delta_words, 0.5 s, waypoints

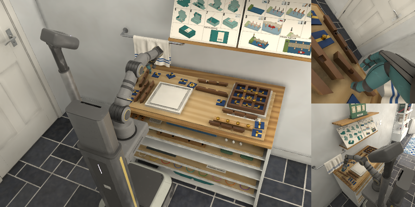R -200 1241 1655, 3 99 11, -95 0 31, 42, tips 13 12 105, 18 67 106, 3 67 105. Base. Camera 1341, -7 68 73, 99 11 0

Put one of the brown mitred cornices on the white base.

R left 20 down 35 away 47 tipaway 0 close 23t501517498i500486499m500491498 B500500500
